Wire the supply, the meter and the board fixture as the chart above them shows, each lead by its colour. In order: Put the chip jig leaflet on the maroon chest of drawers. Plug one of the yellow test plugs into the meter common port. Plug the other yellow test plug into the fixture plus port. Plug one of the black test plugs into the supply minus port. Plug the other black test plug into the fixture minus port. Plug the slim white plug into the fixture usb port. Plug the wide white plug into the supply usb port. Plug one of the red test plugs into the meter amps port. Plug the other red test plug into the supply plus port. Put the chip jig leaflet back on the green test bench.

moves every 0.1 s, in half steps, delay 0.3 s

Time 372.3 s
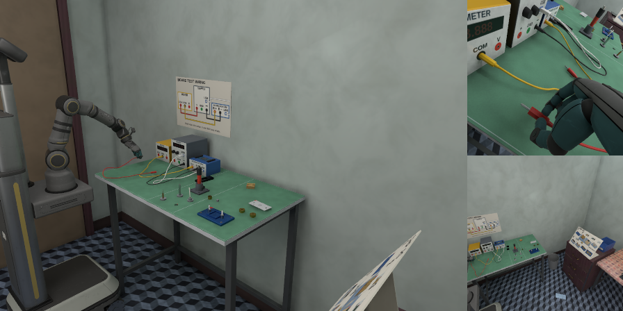C517 R369652715510594532573515433000t515529590i516547591m506538552e306567658

hold
Rt500508496i502491494
Rt499504498i501494496
R502498500502500500500
Rt500505498
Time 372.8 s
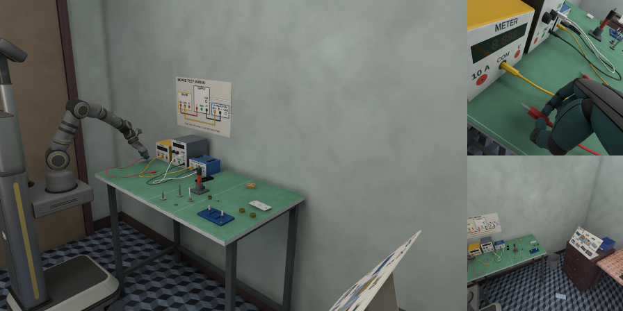C517 R373653720510594532573515434000t515529590i516547591m506538552e311570662

hold
R505500503
R519500519
R534502535
R541504544
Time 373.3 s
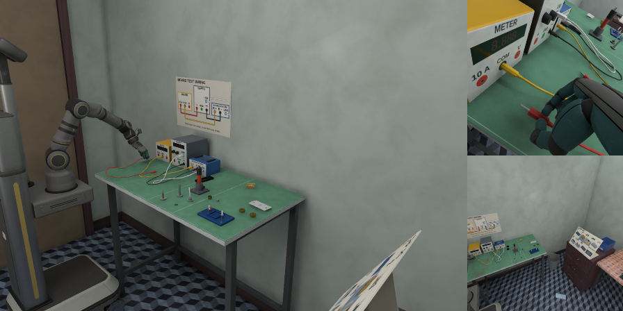C517 R374653720510594533573515434001t515529590i516547591m506538552e311570661

R541504544t500507497
R534502535t501508497i502492495
R526500524t501509496i502491494
R514498514t501510495i502490493
R507498505t501506497i500493495
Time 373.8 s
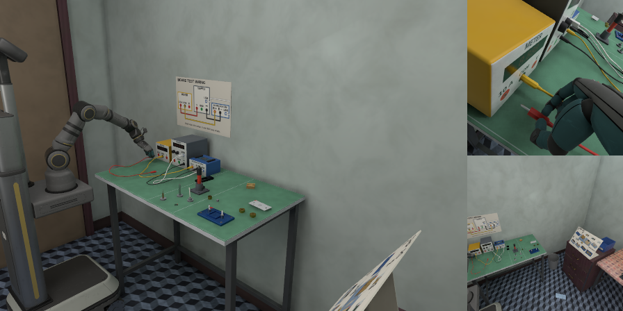C517 R381654728510594533573515434001t515529590i516547591m506538552e318576667

Rt501505498i500495496
hold
Rt500505498
hold
hold
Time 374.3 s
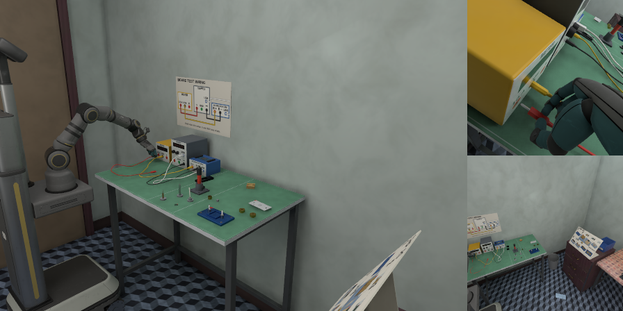C517 R383654730510594533573515434001t515529590i516547591m506538552e319577669

hold
R500498500
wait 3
R502502502
R503504504
R505504505
R507502507
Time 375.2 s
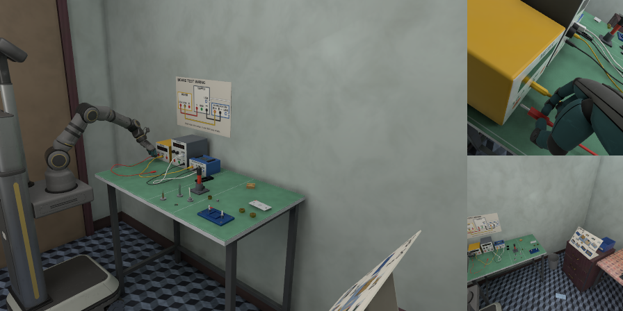C517 R383654730510594533573515434001t515529590i516547591m506538552e319577669

R509500507
R507498507
hold
R503498504
hold
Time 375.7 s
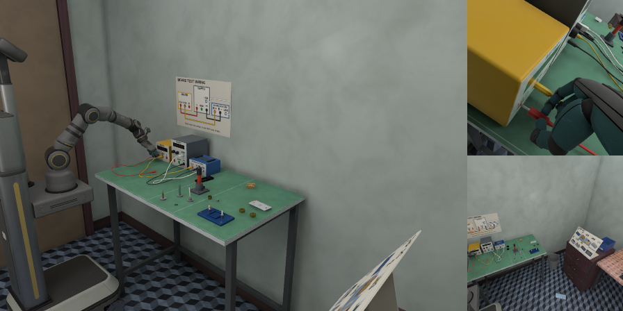C517 R384654732510594533573515434001t515529590i516547591m506538552e320578670

hold
Rt502506497i501493496
Rt502508496i501492495
Rt502510495i501489494
R505498507t502513494i502487492
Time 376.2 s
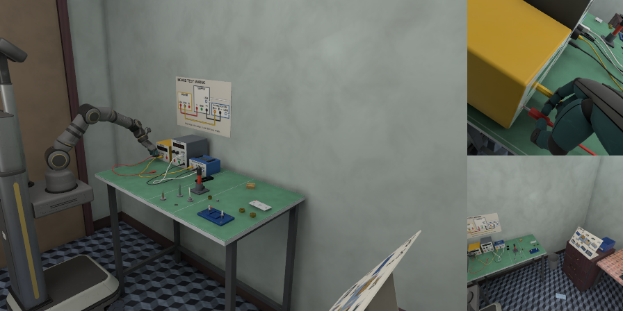C517 R384654732510594533573515434001t514529590i516547591m506538552e320579670

R510498513t502511495i502488493
R511498517t502513493i501487490
R512498514t503514492i503486490
R512498514
R513498516
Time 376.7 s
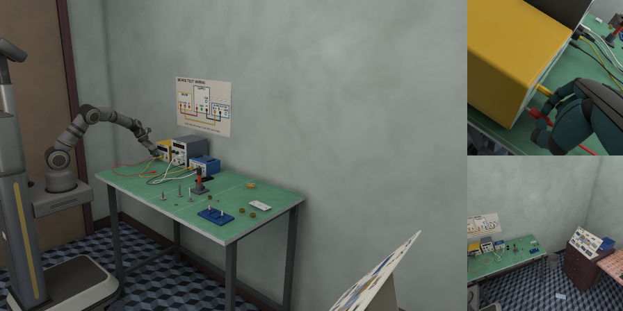C517 R385654733510594533573515434000t514530590i515547591m506538552e321580671

R510500513
hold
hold
hold
R505500505
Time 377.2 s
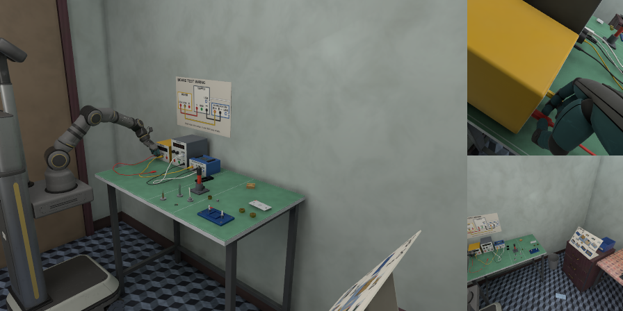C517 R386654735510594533573515433000t513530590i515547591m506538552e322581672

R504500501
R502500500
R499500496
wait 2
R500498498t503510495i502489492
Rt503505498i501493495
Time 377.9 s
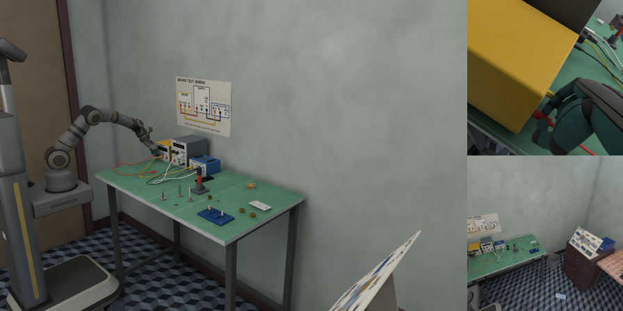C517 R386654734511594533573515434000t514530590i516547591m506538552e321580672

hold
Rt502505498i501494496
Rt501502499i501498499
Rt499500500i501501500
Rt500499500
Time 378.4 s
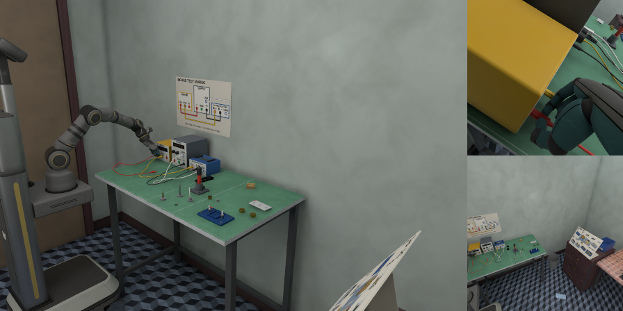C517 R386654734510594533573515434000t515529590i516547591m506538552e321580672

Rt500498500i500502500
Rt500497500i500503500
Rt500495501i500506500m500500502
Rt500496500i499505500m500499505
Rt500499500i499504500
Rm499500505
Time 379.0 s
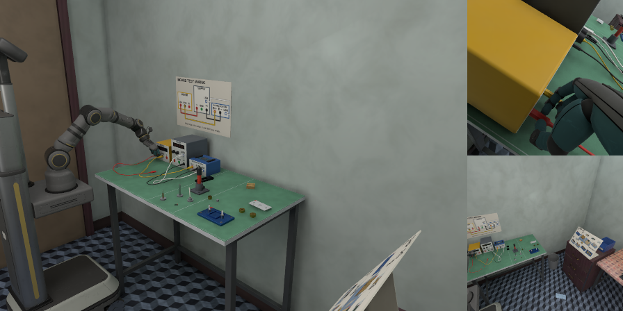C517 R386654734510594533573515434005t515527590i516550592m506538552e321580672

R501498496i498503501m499500505
R496478484e495488482
R493456467500502500500m500499503e485472468
R492438436500504498500m500500501
R498434409499506494500i500499500m500500501
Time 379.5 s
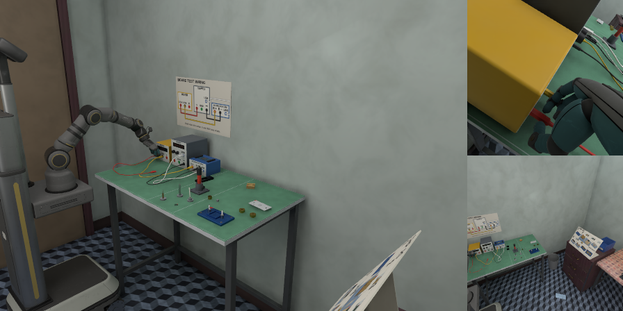C517 R386653734511594533573515434008t514525591i515554591m505537560e321580671

R503450384497510490500
R507470370496514488500
R508488363496518486500
R509496361496520486500
R508504363496518486500
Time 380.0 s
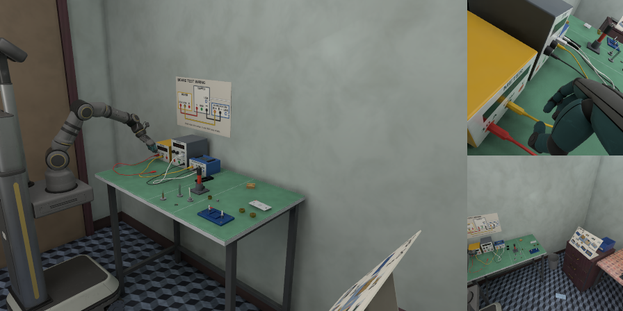C517 R386642717516594532571511431008t514525591i514555592m505537562e311569659

R508516365494516489500
R508536377494514489500
R509554398497512492500
R513560435
R516554469498504498500
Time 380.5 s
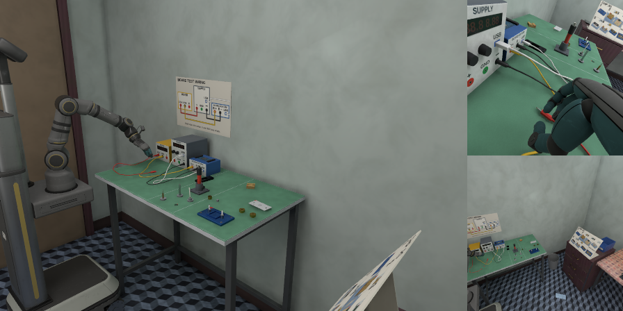C517 R388642687529592526562503422008t514525591i514555592m505537562e300564650

R513536492
hold
R502504502
hold
hold
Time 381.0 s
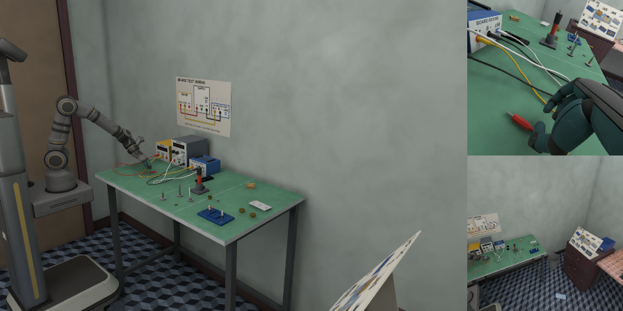C517 R390653676533591524559500419008t514525591i514555592m505537562e304565651

hold
R507516509502506500500
R515532516502512500500
R517538518502512500500
R516532514500510500500
R511522508
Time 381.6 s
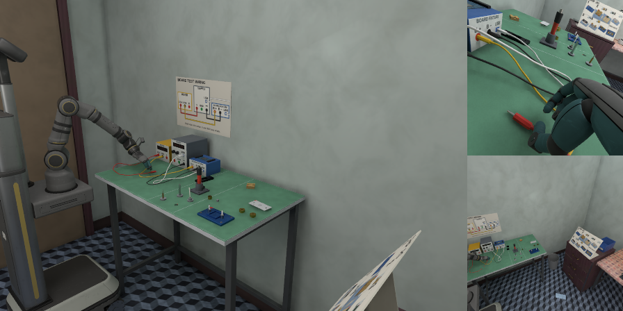C517 R391655677534591523557500418008t514525591i514555592m505537562e307566652

R509516507
R505510503
hold
hold
Rt500502500i500497500
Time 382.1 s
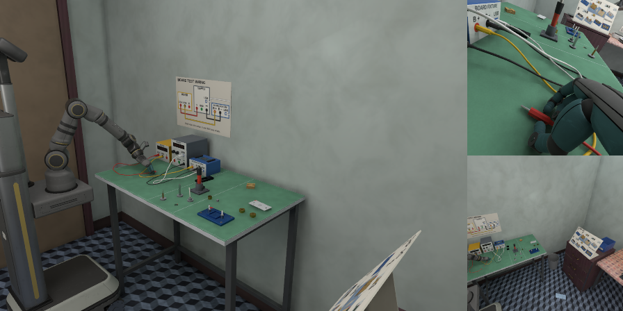C517 R394660679535591521552500415008t514525590i515554592m505537562e312569655

Rt500504500i500495500
hold
Ri501495500
R502504500i501495500
hold
Rt500500499i500498499
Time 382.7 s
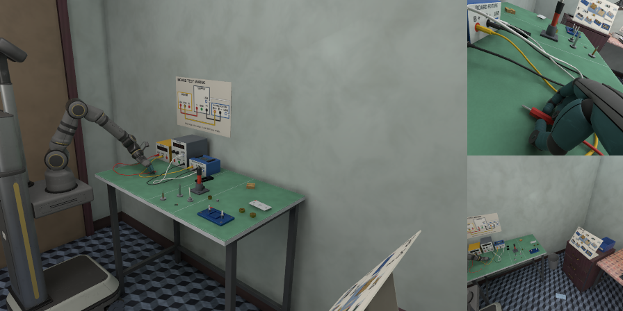C517 R394660680535591522553500415003t515528590i515550591m505537562e312569655

Rt501505497i501494496m500500498
Rt501511494i502490493m500500497
Rt501512495i502490494
R500500500t501513495i502489495m500500497
R500494500t501512495
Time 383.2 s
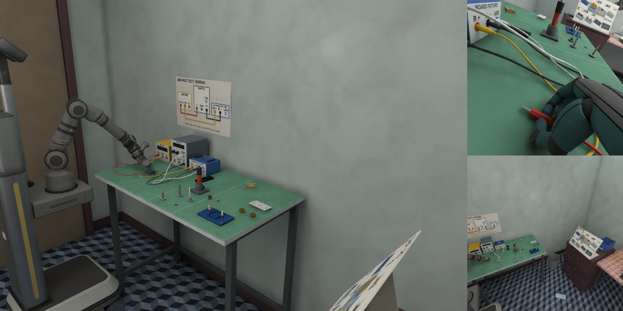C517 R394661680535591522553500415000t515529589i516546590m505537560e313569655

R502486500m500500497
R502474500t501510495i502491495
R502464500t501506497i501494497m500500497
R500460500t501505498i501496498
R500464500m500500498
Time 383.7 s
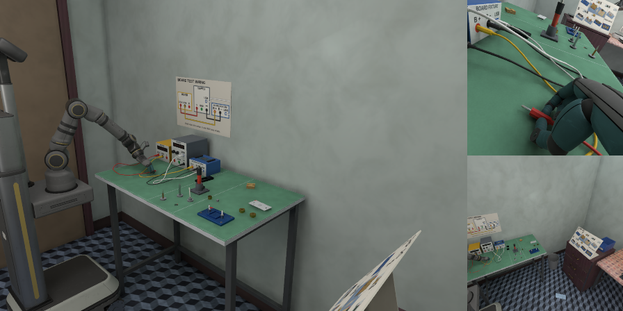C517 R394659680535591522553500415000t515529590i516546591m505537556e312569655

R500476500m500501498
hold
R500496500
hold
hold
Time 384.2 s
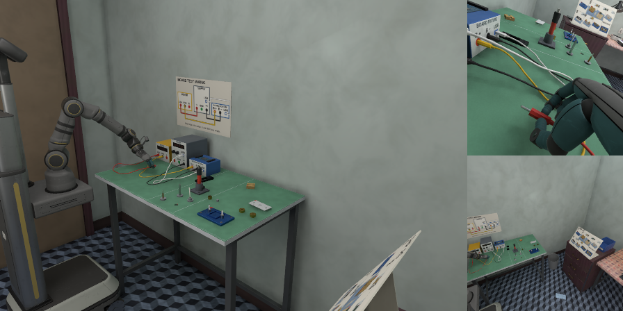C517 R394652680535591522553500415001t515529590i516547591m505538553e308567653

R510488513502498502500
R521476529503494504500
R539474555507484509500
R550486575510472515500i501494497e545520503
R557510580513468518500t501507497i501493496
R553528573511470517500t501509496i501492495
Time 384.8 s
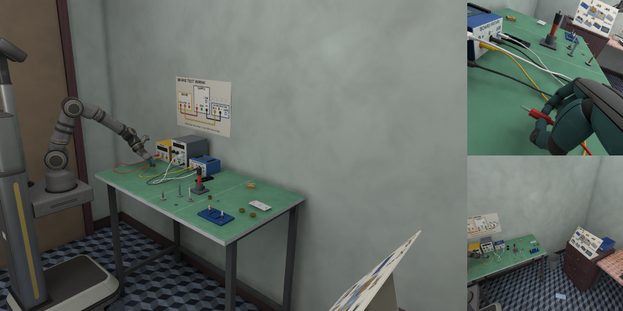C517 R396650682533591523554502416001t515529590i516547591m505538553e310568654

R543532558508478513500t501510495i501491494
R533526544t501511494i502490494
R520516525t501512493i502489493
Rt502512494
Rt502511495i501489494
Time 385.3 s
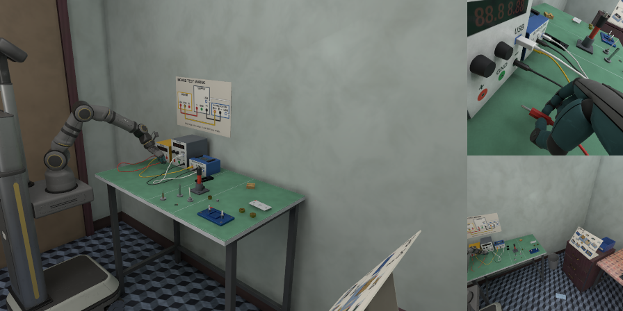C517 R406653698517592535569514429000t515529590i516546591m505538553e322575656

Rt501507497i500493497m500500499
Rt501506498i500495498
R502500500
R509500509
R521502521
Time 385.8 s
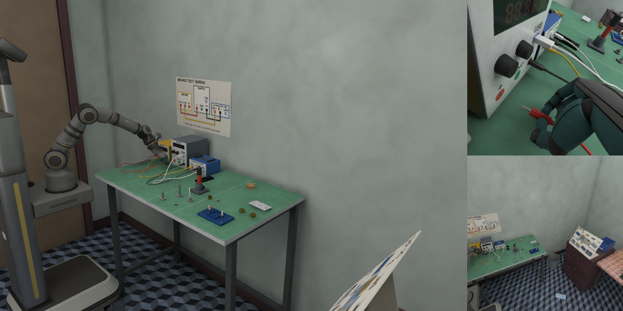C517 R407654700516592535569515430000t515529590i516546591m505538552e323576657

R527502528
R524502527
R517500520t501507497i501493497m500500501
R512500514t502508496i502493496
R510498511t501506497i501494497
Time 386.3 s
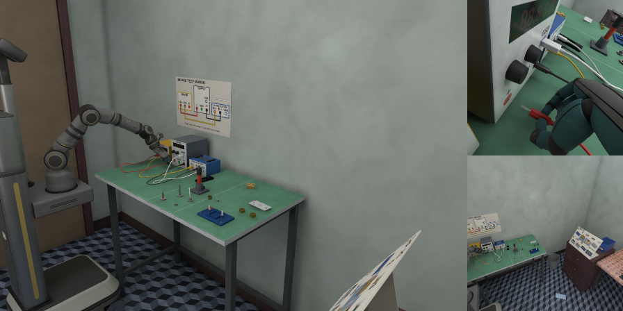C517 R411655704516592535569515429001t515529590i516547592m505538552e327579659

R507498509
hold
R505498503
hold
R502500502t502507497
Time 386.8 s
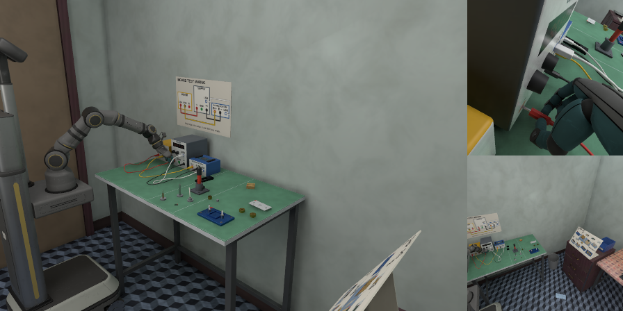C517 R413655707516592535569515429001t515529590i516546592m505538553e329581661

Rt502508497i501493496
Rt502510496i502491495
R505498505t503513494i503488493
R508498513t503515492i503487491
R511498517t503515491i502486490
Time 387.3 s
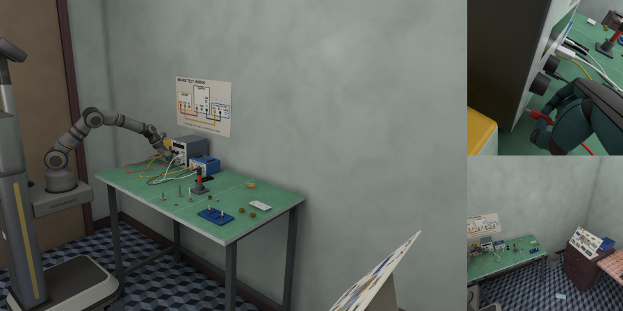C517 R413655707516592535569515430001t515529590i515546592m505538553e329581661

R511500517i503486491
R512498514
R513500516t504515492
R512500514
hold
